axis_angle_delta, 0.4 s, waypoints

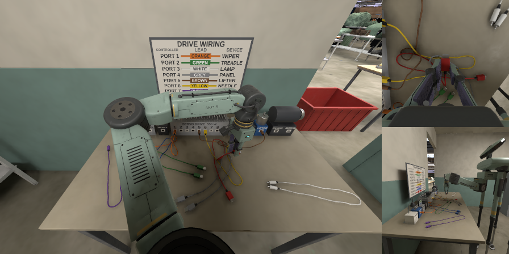R 619 -189 97, 0 -2 -100, -97 -25 1, 18. Base. Head 0 40. Camera 241 0 543, 77 0 -64, 0 -100 0

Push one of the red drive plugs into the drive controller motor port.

position: 5.2 0.4 -0.2; rotation: -0.01 -0.02 1.00 38.2; gripper: 0.0
base: 0.0 0.0 0.0
